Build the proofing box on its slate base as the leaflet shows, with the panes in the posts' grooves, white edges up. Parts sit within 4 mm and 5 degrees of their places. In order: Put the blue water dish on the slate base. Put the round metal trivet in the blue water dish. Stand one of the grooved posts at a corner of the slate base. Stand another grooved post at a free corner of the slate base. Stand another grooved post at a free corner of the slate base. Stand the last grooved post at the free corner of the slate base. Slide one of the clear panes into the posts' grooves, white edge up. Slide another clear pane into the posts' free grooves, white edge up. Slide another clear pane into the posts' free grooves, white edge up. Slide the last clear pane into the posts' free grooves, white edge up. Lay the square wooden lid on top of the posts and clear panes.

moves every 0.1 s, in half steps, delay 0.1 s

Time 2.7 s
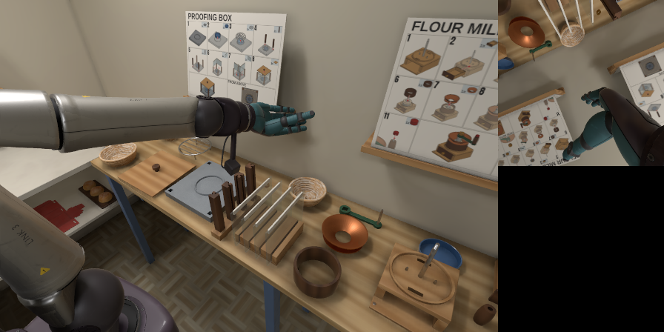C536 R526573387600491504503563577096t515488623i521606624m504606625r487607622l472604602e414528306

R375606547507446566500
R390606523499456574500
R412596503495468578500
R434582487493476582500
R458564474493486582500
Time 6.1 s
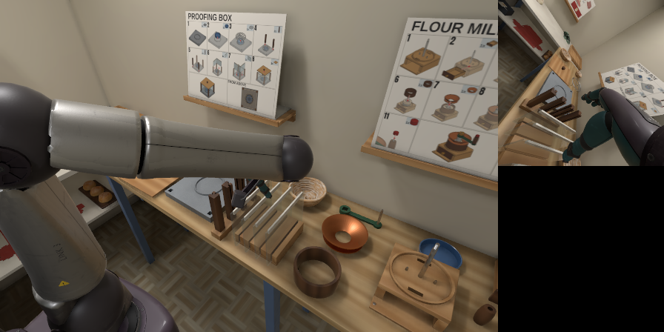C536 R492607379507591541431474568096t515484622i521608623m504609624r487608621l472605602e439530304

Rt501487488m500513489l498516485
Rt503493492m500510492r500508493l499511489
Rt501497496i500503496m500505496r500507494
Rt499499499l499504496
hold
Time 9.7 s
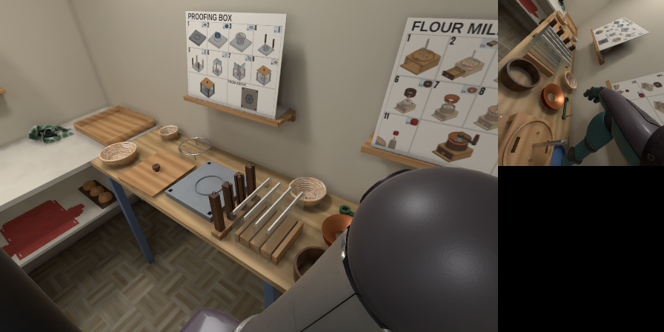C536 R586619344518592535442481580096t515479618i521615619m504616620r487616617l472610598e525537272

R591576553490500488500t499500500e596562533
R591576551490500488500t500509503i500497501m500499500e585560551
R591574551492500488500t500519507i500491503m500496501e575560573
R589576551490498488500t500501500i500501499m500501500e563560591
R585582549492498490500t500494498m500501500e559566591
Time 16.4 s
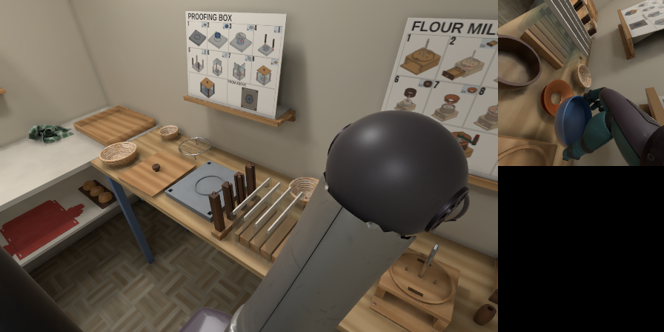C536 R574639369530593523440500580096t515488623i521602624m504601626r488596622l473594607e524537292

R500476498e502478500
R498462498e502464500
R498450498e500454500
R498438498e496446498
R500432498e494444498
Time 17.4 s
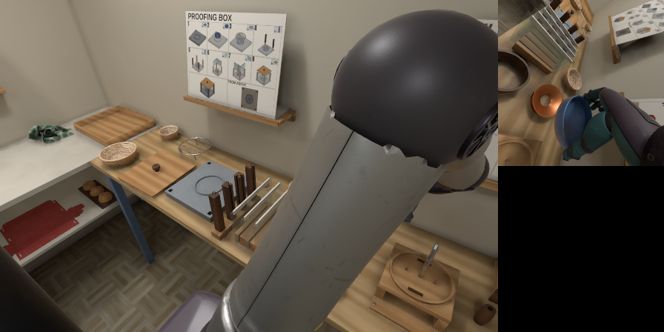C536 R574620369530593523440500580096t514489623i521602624m504601625r488596622l473594607e523520291

R498444498t500517504e500446500
R500446498e502446502
R498444498e502446502
R498444498e502446502
R498444498t502518504e502446500
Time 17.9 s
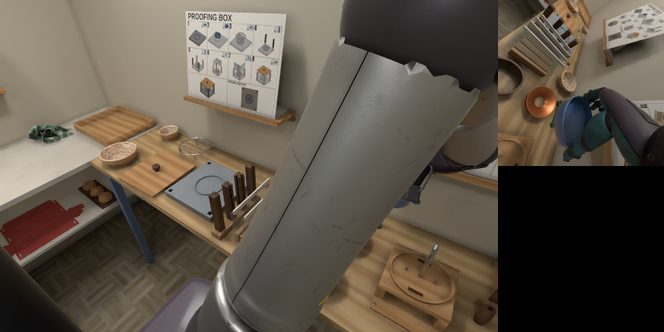C536 R574609369530593523440500580096t514488623i521602624m504601625r488596622l473594607e523509291

R498442498e500446500
R500442498e500446500
R500444498e502446502
R500444498e502446502
R498446498e502446502
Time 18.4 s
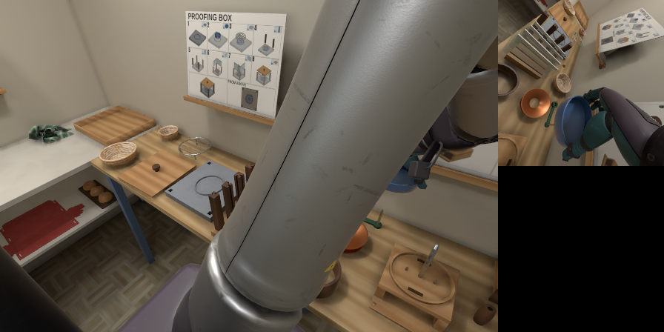C536 R574598369530593523440500580096t515488623i521602624m504601625r488596622l473594607e523498291

R498450498e504448502
R498460498e508454502
R498474498e508470502
hold
hold
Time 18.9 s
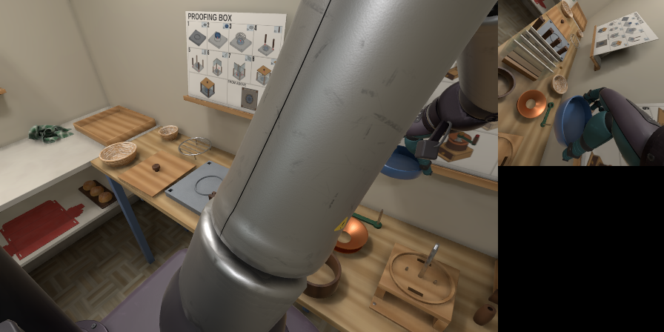C536 R574589369530593523439500580096t515488623i521602624m504601625r488596622l473594607e524487292

hold
B500501500
B500505500
B500514500
B500525500
B500536500
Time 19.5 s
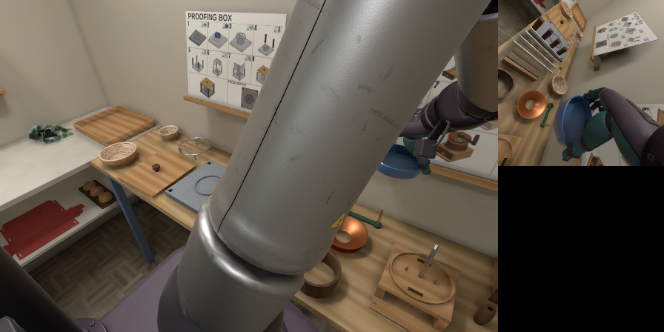C536 R573589370530593523439500580096t515488623i521602624m504601625r488596622l473594607e523487293

B500546501
B500554501
B500561501
B500566500
B500569501
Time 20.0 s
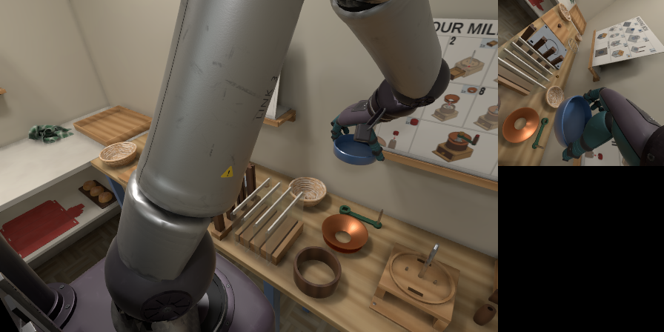C536 R556589383530593523439500579096t515488623i521602624m504601625r488596622l473594607e503487307

B500571501
B500572501
B500571500
B500568501
B500564501
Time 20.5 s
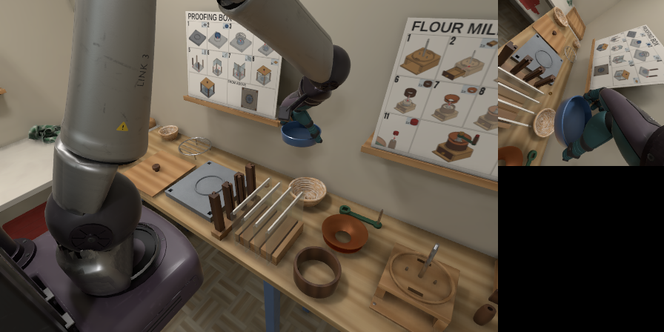C536 R524589407530593523439500579096t515488623i521602624m504601625r488596622l473594607e474487329

B500558501
B500550500
B500542500
B500532500
B500522500
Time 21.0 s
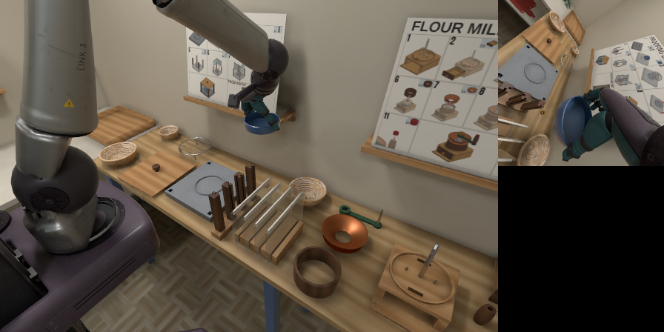C536 R500589424530593523439500579096t515488623i521602624m504601625r488596622l473594607e451487346

B500510500
hold
hold
R486510504 B500500500
R464524516
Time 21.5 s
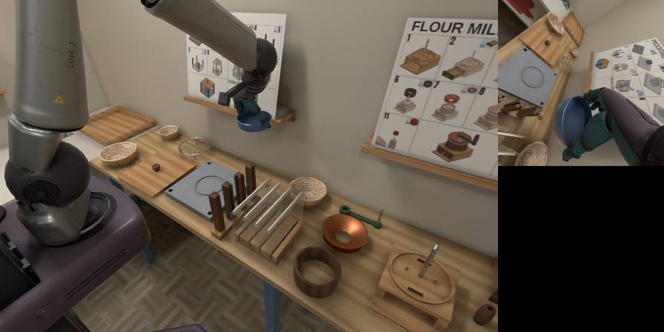C536 R497589427530593523439500579096t515488623i521602624m504601625r488596622l473594607e447487350

R438544529
R420558537
R408568543
R403574545
R401576547e536524528
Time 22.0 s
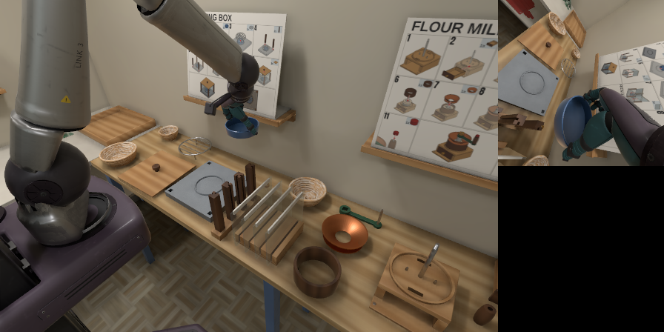C536 R485598433530593523439500579096t515488623i521602624m504601625r488596622l473594607e448488353

R399576547e548534527
R401574547e564544525
R401574545
R406576541500500500500
R414572535e660644480
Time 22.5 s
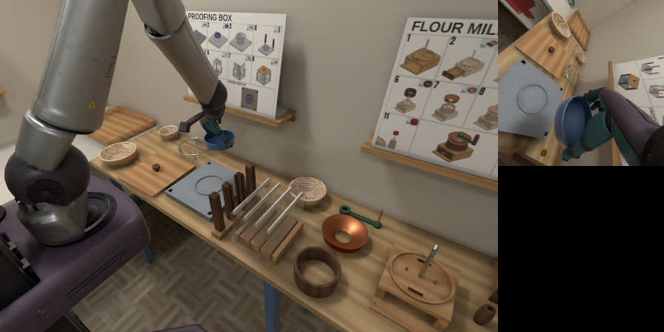C536 R465614444530593523439500579096t515488623i521602624m504601625r488596622l473594607e458495359

R426574531500500500500
R436582531t499518503i499489502
R450598529e610712509
R462616520e580704513
R478624510e552686511
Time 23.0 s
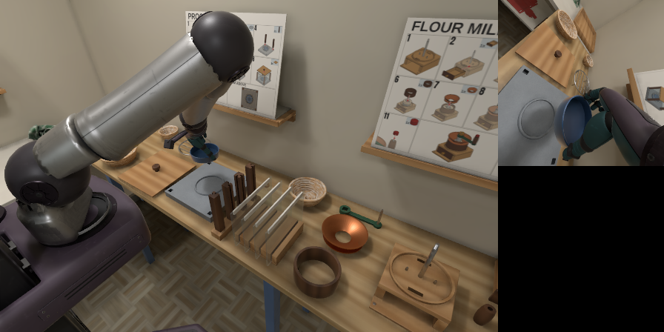C536 R449632451530593522439501579096t515488623i521602624m504601625r488596622l473594607e488530358

R490628502e532660508
R496616498e516634506
R498594496e508602502
R498564496e504568500
R498534498e500538500
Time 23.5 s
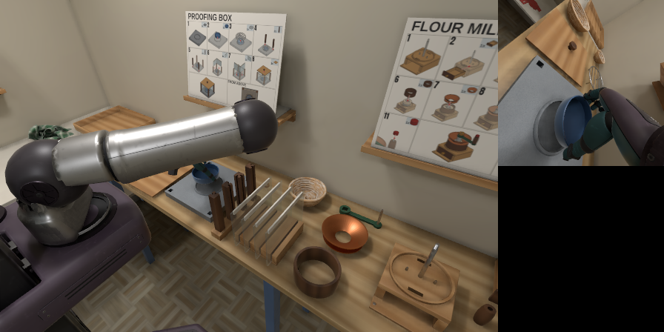C536 R447657453530593522439501579096t515489623i521602624m504601625r488596622l473594607e495562360

Re500518500
R500504498
hold
hold
R498498498
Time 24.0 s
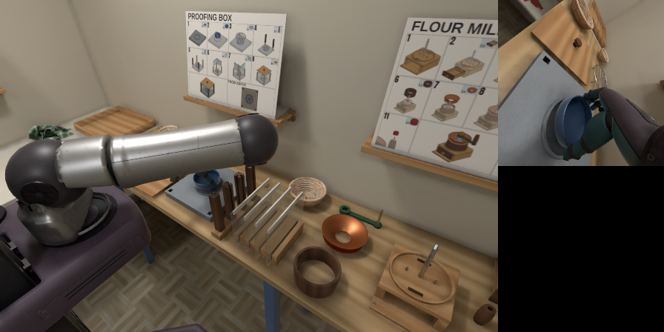C536 R447661453530593523439500579096t515489623i521602624m504601625r488596622l473594607e495567359

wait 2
R504504492
R510512488502500502500
R512520486
R508522490t501517504m500494501
R504516496
hold
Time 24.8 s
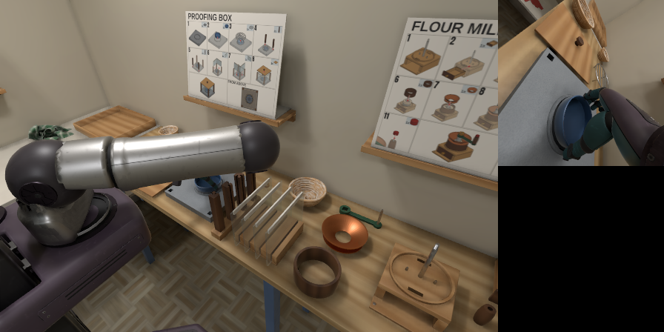C536 R448664451529593523439499579096t515488623i521602624m504601625r488596622l473594607e496570357

Rm500495500r500498500
R500502498
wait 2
Rt500509502i500495501m500498500r500499500l500501500
Rt501500500i500499500m500499500r501500500l500501500
Rt500498499i500502500m500502500r500502500l500502499
Rt500496498i500501501m500504500r500504500l500503499
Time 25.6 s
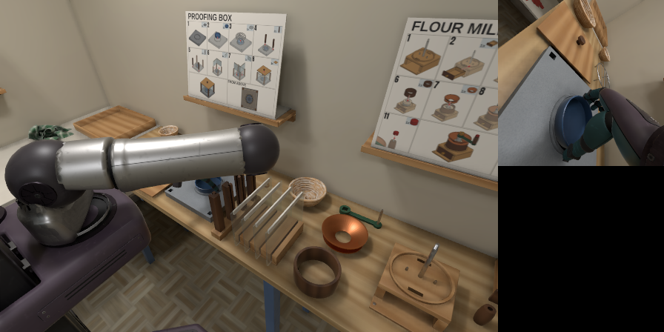C536 R448665451530593523439500579096t515487622i521602624m504601625r487595621l472595607e496571357

Rt500492495i500510496m500510497r500513499l499510495
Rt500494496i500509495r500515497l500511494
Rt501500500i500509495
Rt503503502i500508495l500504497
Rt502503502i500505497l499504497
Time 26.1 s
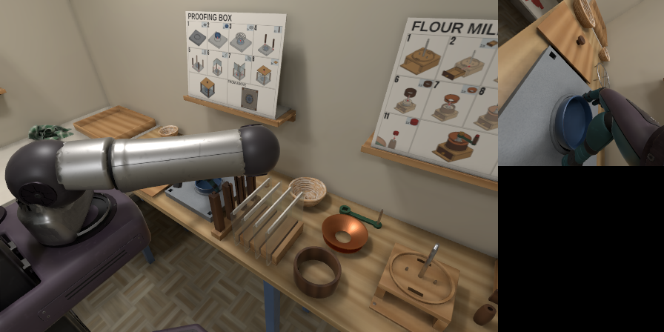C536 R448665451529593523439499579096t515480618i521611622m504611622r488611619l473605602e496571356

Rt502501501i500501499
Rt498500500
Rt498500500
hold
hold
R500476498i500504497
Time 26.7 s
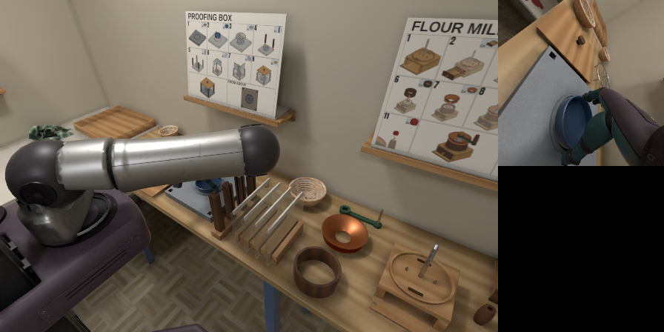C536 R448665451529593523439499579096t515483621i521610622m504612622r487612619l472606601e496571356

R502450498500502502500t500504502i500492502m500494503r500495503l500495503
R510418498500506508500t500511504i500491503m500488503r500489503e500406498
R518400498498510518500r500489502l500495503e494372496
R530398496496516530500t500504502i500499500m500496501r500495501e484352494
R536404496494520538500m500499500r500498500e466336504
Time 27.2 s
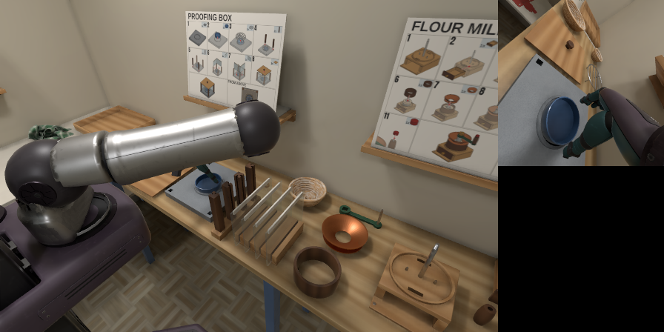C536 R450653451525594522442496581092t516492624i521597627m504601625r488601621l473600605e496559356

R542414494494522542500m500499500e436314529
R544414498497524544500t500502501i500508498m501500500e403300559
R546412499499524544500t500509502i500505499m500498500
R540412502500526544500t499503501i501505499m500499500
R522422504504524544500t499506501i500499500m500498500
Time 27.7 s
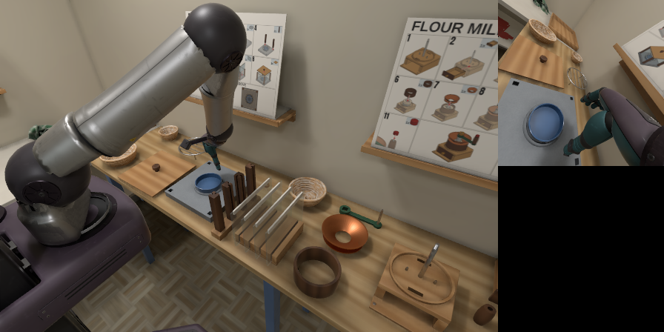C536 R458635450499598518459483590089t516496625i521601626m504600625r488600621l473600605e483523362

R500440506508522544500t500510501i500496501m500497500
R468464512516518542500t500514502i500495501m500496500
R442482519526516538500
R418496525532516536500t500488497i500506498m500503500
R408502529534518534500i500504498
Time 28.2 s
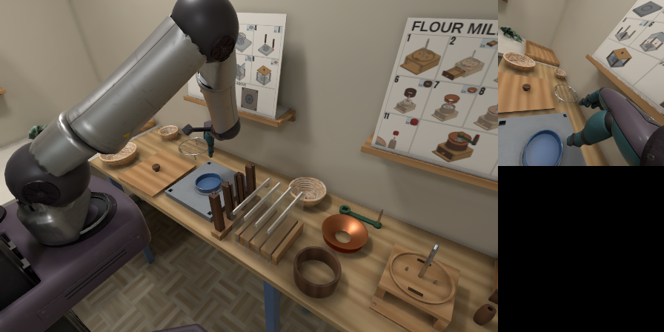C536 R453625453473592530480465591070t515508627i521591628m504596625r488600621l473600605e481518359

R400508537534520532500
R399516549530524528500i500504498
R409530571516532518500t500499500i500504498
R425542591500540508500
R443550603484544498500
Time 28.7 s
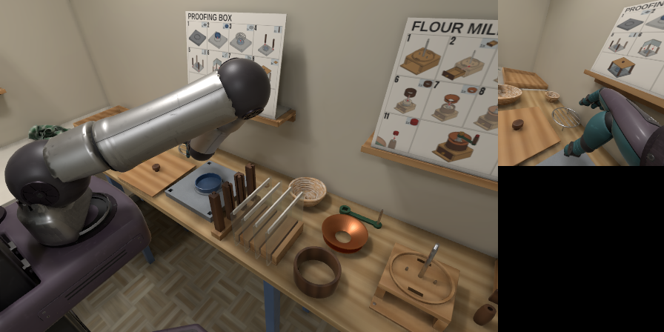C536 R433627465463577552504445584087t515494624i520592628m504599625r488600621l473600605e492543360

R455552605476544494500
R461552604474542492500
R463550606472542492500
R463548608472542490500
R463546608472544490500
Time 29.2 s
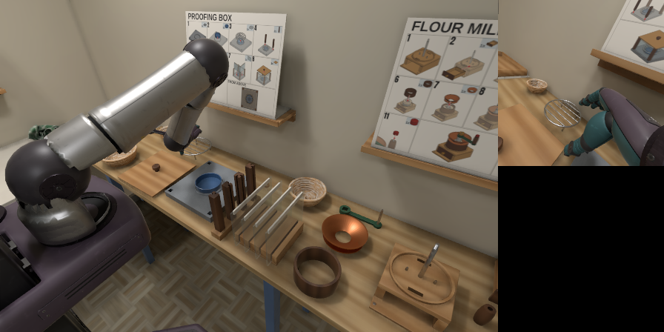C536 R425640486480586547528460587087t515494624i520592628m504599625r488600621l472600605e472540394

R463544608472544492500e345506606
R463544608474544492500e347524592
R463546608474542492500e355550580
R463550602476540492500
R471552576482530494500
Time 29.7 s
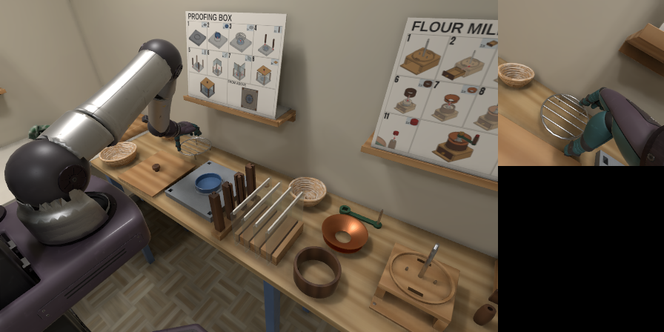C536 R419651508497595531552475581087t515494624i520592628m504599625r488600621l472600605e442543416

R481552546490518498500
R494538520496508498500
R500520508
R500506502
hold
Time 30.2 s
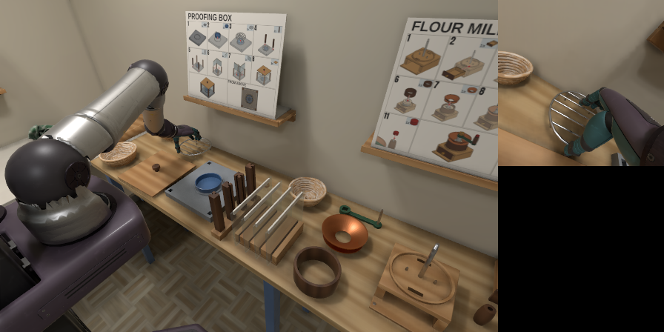C536 R416660516502597524561479577087t515494624i520592628m504599625r488600621l472600605e429555423

hold
R500498498
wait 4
R502498496
hold
hold
hold
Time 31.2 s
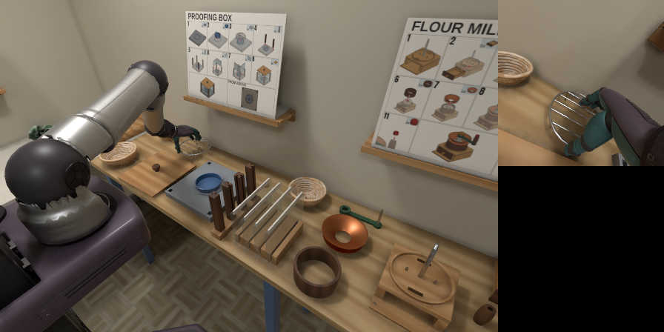C536 R416660517502597525560479577087t515494624i520592628m504599625r488600621l472600605e429556423

R502506492
R504516490
R504528488500498500500
R502532492t500504500i501507497m500496500r500496500l500497501
R502530498
R502526500i501507498
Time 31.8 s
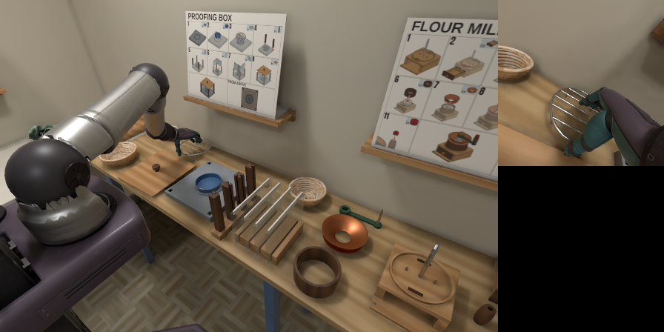C536 R416664515502597525560479577085t515495624i520592628m504599625r488599621l473598605e429558423

R504524502
R504522502t500506500i500499498m500494500r500494500l500496502
R504516502t500512500i500498498m500488500r500487500l500488503
R504514502t500514500i500509497m500488500r500488500l500489503
Rt500505501i500506499m500501500r500501500l500501500
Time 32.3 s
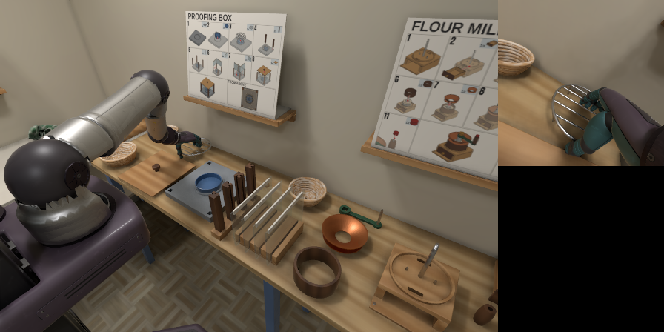C536 R417668516502597524560480578079t515497624i521593626m504591625r488590621l472591608e428562423

Rt500511501i500499501m500499500
R502498498t500517501i500490502m500498499r500502500l500504499
Rt500519500i500490502m500494499r500497500l500501500
Rt500518499i500490501m500489499r500493500l500497501
Rt500517499i500488501
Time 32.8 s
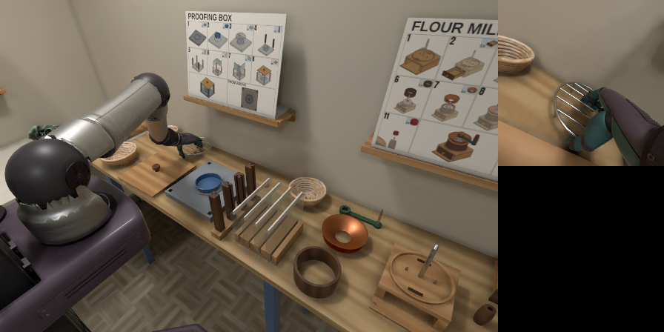C536 R417670517502597524560479577071t515508625i521596626m504591625r487592621l472592608e428564423

Rr501493500
Rt499517499r501493500
hold
hold
R500474498
R500448496
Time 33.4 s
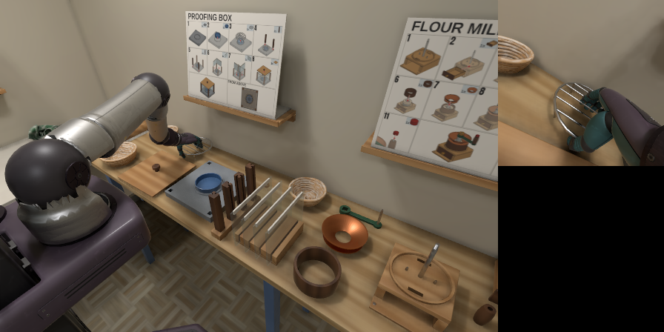C536 R417670517502597525560479577069t516508624i521594626m504589625r488589621l472590609e428564423

R506418486
R512406468t498518500r500493500
R525422432
R539450398
R547476371e564426461
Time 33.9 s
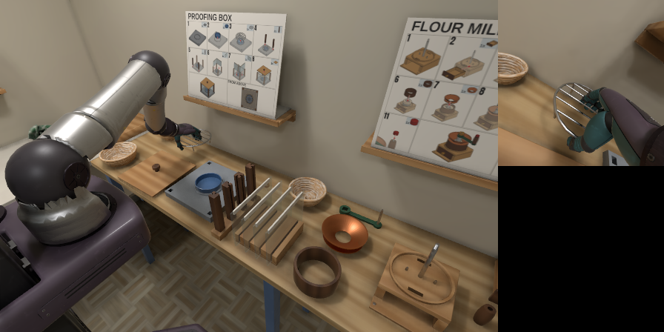C536 R419656511502597525560479577069t515507624i521593626m504589625r487589622l472590609e432550421

R550488361
R550490357
R552492357t498519499m501491499r501494500
R552492357
R552492357
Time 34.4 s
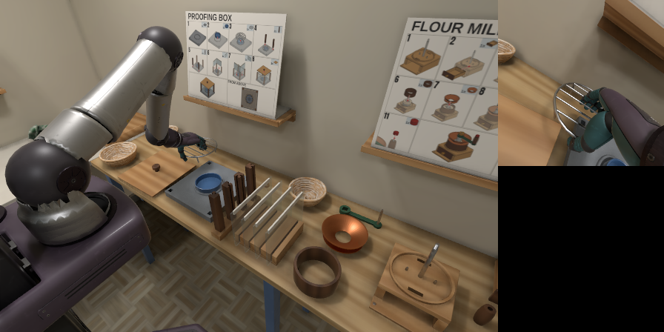C536 R430653483502597525560479577069t515507624i521593626m504589625r487589622l472590609e445536412

R550492359e563470449
R550492359e565476447
R550496361
R547504369
R533524404
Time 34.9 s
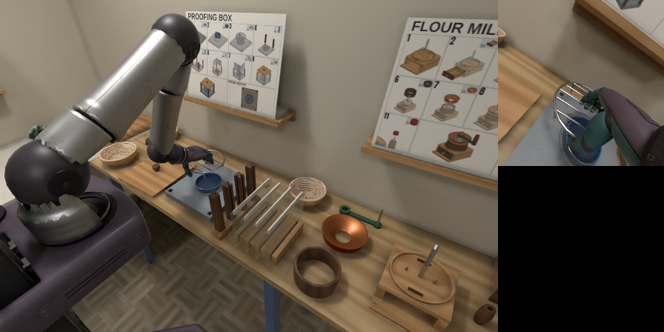C536 R440652454502597525560479577069t515507624i521593626m504589625r488589622l472590609e458529402

R519540444
R508538478
R502524494
R500510496
hold
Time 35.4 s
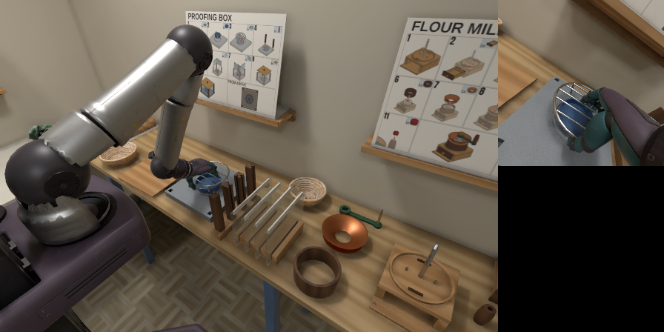C536 R443658445502597525560479577069t515507624i521593626m504589625r488589622l472590609e464534400

hold
hold
R500504498500498498500
R498510496500494498500
R498518494502490496500
R498520494502490496500
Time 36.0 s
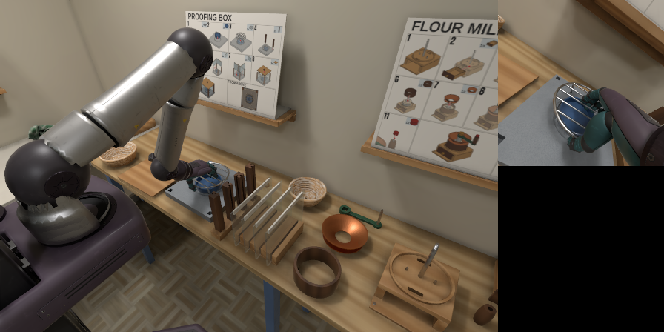C536 R443660444502597524558479579069t515507624i521593626m504589625r488589622l472590609e464536400

R500520494
R498520496
R500512496500498500500
R500506496
R500502496
